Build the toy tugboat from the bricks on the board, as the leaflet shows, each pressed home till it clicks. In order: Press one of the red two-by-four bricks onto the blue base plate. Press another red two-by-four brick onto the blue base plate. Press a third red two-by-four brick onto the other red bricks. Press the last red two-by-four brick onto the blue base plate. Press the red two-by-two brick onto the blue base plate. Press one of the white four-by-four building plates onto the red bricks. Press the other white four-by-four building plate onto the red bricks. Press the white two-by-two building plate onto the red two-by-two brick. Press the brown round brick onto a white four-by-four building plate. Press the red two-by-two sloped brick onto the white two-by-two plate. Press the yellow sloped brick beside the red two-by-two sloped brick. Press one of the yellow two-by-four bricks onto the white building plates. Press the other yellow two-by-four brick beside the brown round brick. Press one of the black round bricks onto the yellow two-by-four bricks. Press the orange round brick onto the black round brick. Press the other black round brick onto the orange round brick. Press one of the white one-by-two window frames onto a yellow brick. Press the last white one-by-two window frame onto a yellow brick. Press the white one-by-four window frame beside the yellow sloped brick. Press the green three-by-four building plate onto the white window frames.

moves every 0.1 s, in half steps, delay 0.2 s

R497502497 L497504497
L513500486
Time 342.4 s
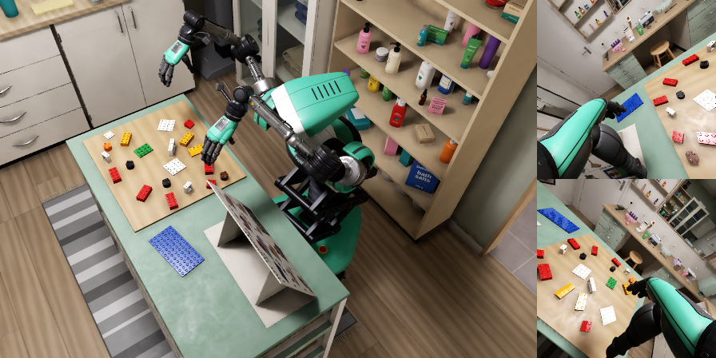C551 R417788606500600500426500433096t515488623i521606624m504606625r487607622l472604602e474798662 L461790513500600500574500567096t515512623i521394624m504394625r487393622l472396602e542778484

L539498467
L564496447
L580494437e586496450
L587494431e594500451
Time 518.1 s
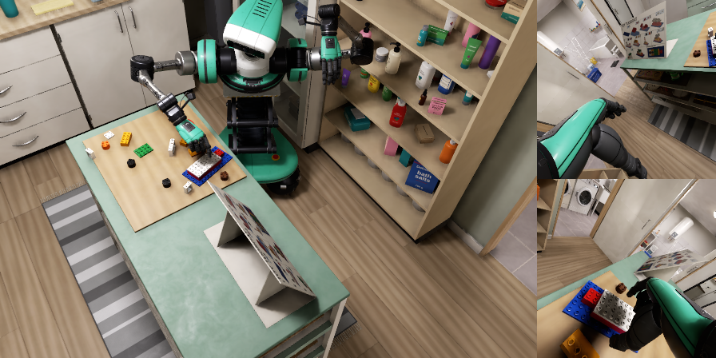C551 R435834554514598488576482438048t515503624i515589624m506543575r490540567l479539559e367810640 L556784612500600500492500600096t515512623i521394624m504394625r487393622l472396602e598798665

R380504537505500505500t500509488i501490488
R380504537505500505500t499504498i500497499m500500499r500500499
R379502535505500505500t500499500i500502499
R379504535508500506500t501503498i500498498
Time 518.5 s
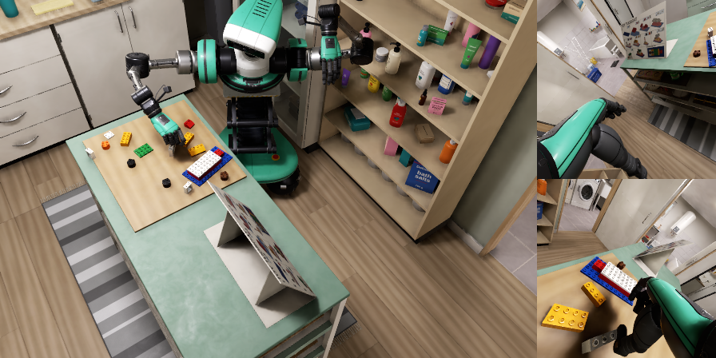C551 R410834563511599490576486436028t516516608i516576609m506543575r490540567l479539559e359816653 L556784612500600500492500600096t515512623i521394624m504394625r487393622l472396602e598798665

R379504535508500506500t501502498i500498497
R379504535505500505500t500503498i500497499m500500501
R379502535505500505500t500504499i500496499m501500500
R379502535506500507500t501510498i502490497m501500497r500500497l500500498
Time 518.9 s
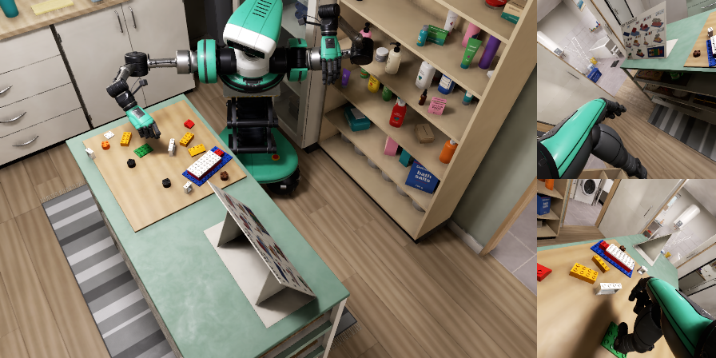C551 R384834572507600494576491436026t516519607i516575608m506543574r490540566l479539559e355821662 L556784612500600500492500600096t515512623i521394624m504394625r487393622l472396602e598798665

R379502535506500507500t501500500i500499500m500501500r500500501l500500501
R378504533506500507500i499503501m500500501r500500501l500500501
R382506532505500505500t500495501
R390508528505500505500
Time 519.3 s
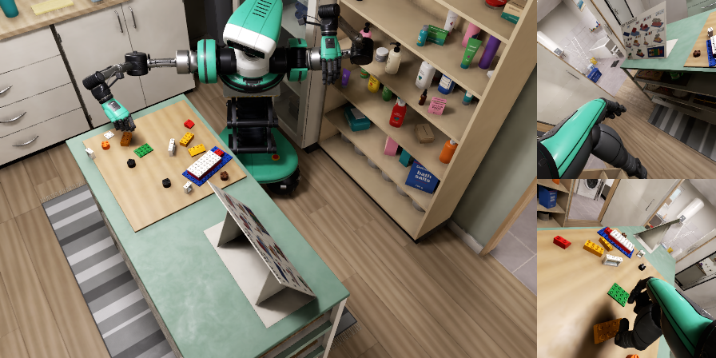C551 R359834581503600497576495435018t517523606i517570607m506544573r490540565l478539559e354823665 L556784612500600500492500600096t515512623i521394624m504394625r487393622l472396602e598798665

R418520518505500505500i500501500
R452532507
R477528498
R490514494
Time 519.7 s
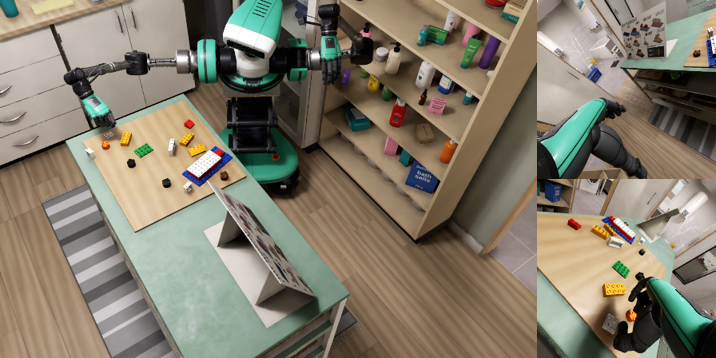C551 R339836588501600499576499435024t517520607i516574608m506543574r490540566l478539560e354821664 L556784612500600500492500600096t515512623i521394624m504394625r487393622l472396602e598798665

hold
hold
hold
hold
hold
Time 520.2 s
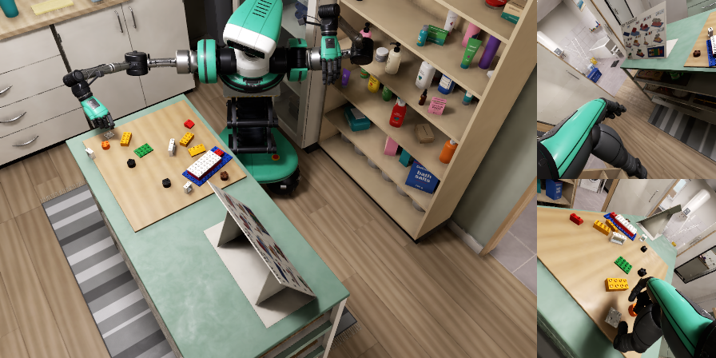C551 R338838589500600500576500435024t517520607i516574608m506543574r490540566l478539560e354822664 L556784612500600500492500600096t515512623i521394624m504394625r487393622l472396602e598798665

R494504493
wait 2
R495524491
R495542489502500499500
R495548489
R495546489
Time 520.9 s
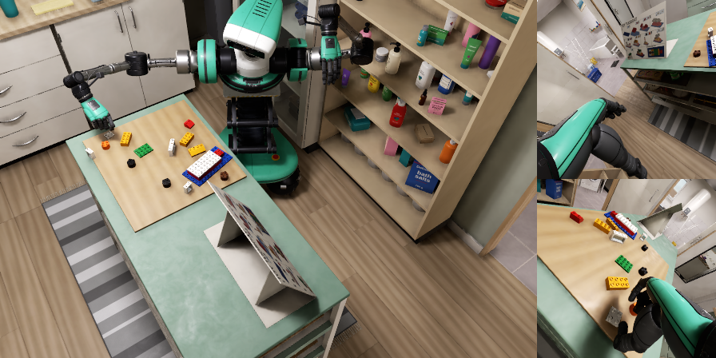C551 R338841589500600500576500435024t517520607i516574608m506543574r490540566l478539560e354822664 L557784612500600500492500600096t515512623i521394624m504394625r487393622l472396602e598798665

R495544491
R496542493
R496534493
R496524493
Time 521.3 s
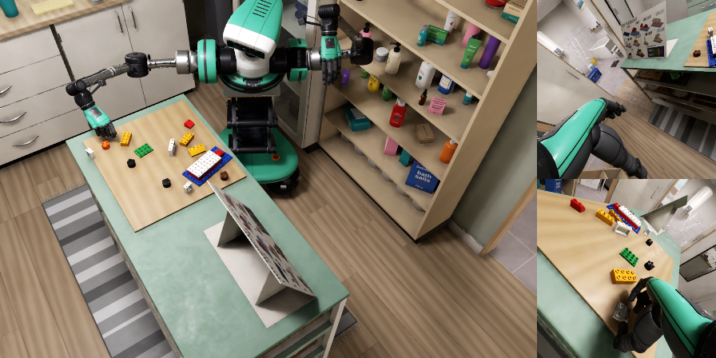C551 R337850588500600500575501434024t517520607i516574608m506543574r490540566l478539560e354825666 L556784612500600500492500600096t515512623i521394624m504394625r487393622l472396602e598798665

R496514493
R496508493
hold
hold
hold
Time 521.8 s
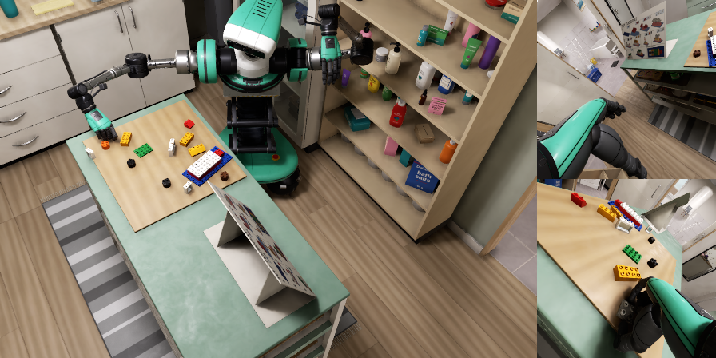C551 R337853588500600500575500434024t517520607i517574607m506543574r490540566l478539560e353827667 L556784612500600500492500600096t515512623i521394624m504394625r487393622l472396602e598798665

R496510493
hold
hold
Ri500500501
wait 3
Rt500505500i500496501
hold
Rt500505500i500495501
Ri500495501
hold
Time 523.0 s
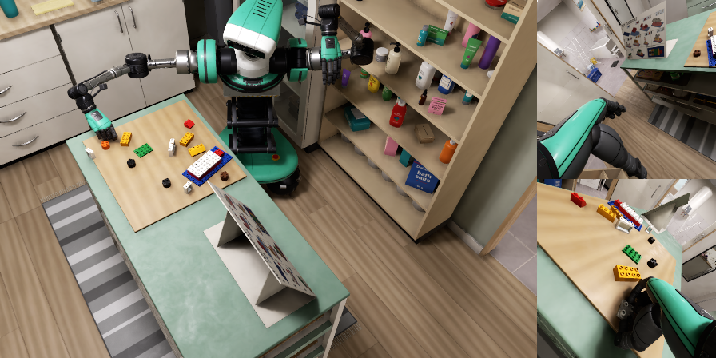C551 R338853588500600500575500434018t517524607i517571607m506543574r490540566l478539560e353827667 L557784612500600500492500600096t515512623i521394624m504394625r487393622l472396602e598798665

Rt500499499i500498499
Rt501507497i502492496m500500498r500500498l501500498
Rt501514495i502486494m500500497r500500497
Rt502516494i503485493m500500497l501500497
R494506493t502518494i503483493m500500497r500500497
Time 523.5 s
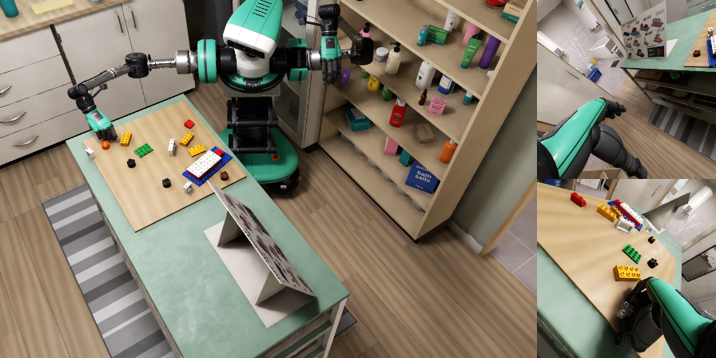C551 R337854588500600500575500434016t517524606i517567607m506543574r490540566l478539559e353827667 L557784612500600500492500600096t515512623i521394624m504394625r487393622l472396602e598798665

R494504493t502518493m500500497r500500497l501500497
R496500493m500500497r500500497
R496498493t501515494i502485493m500500497r500500497l500500498
R496496493t501512495i502488495m500500497r500501497l500500498
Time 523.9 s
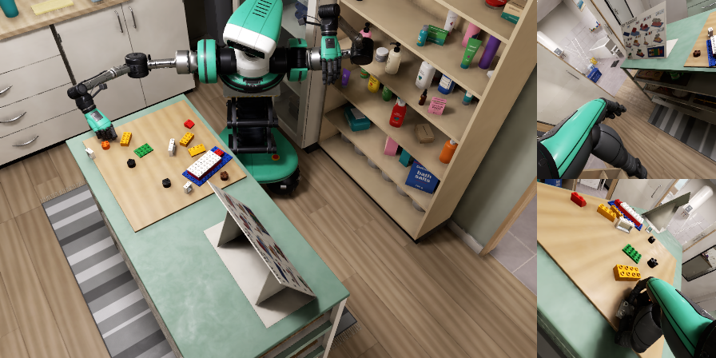C551 R337853588500600500575501434015t517525607i518567607m506543570r490540562l479539556e353826667 L556784612500600500492500600096t515512623i521394624m504394625r487393622l472396602e598798665

R496492495m500500497l500500498
R498490494t501511495i502489495m500500497r500501498l500501498
R498492492r500501498
Rt500510496m500501498l500501499
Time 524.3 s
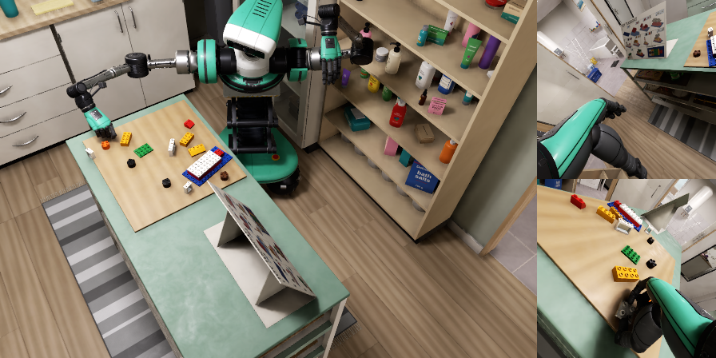C551 R337851588500600500575500434015t517525607i517567608m506544566r490540559l479539553e354826667 L556784612500600500492500600096t515512623i521394624m504394625r487393622l472396602e598798665

Ri502490496r500501499l500501499
Rm500501499r499501499
R496504493l500501499
R496488493r499501499
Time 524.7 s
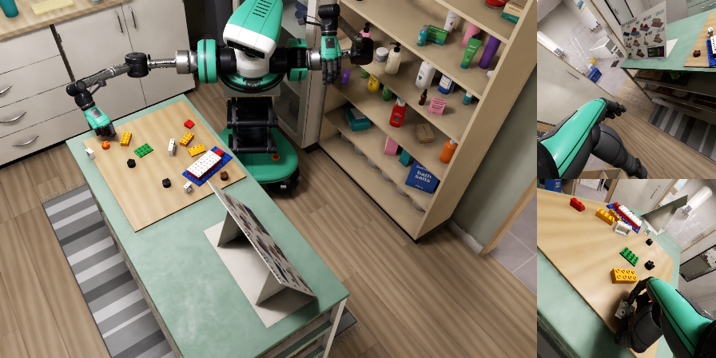C551 R337850588500600500575500434016t518525607i517567608m506544563r490541557l478541552e354825666 L556784612500600500492500600096t515512623i521394624m504394625r487393622l472396602e598798665

R496462493
R498436492
R502420493
R524426489
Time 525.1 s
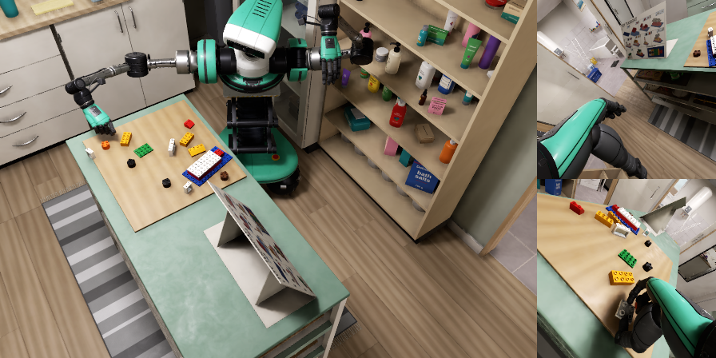C551 R337845588500600500575500434016t517525607i518567608m506545563r489542556l478542551e354824665 L556784612501600500492500600096t515512623i521394624m504394625r487393622l472396602e598798665

R561446481
R591470475502498499500
R606490471
R614500471
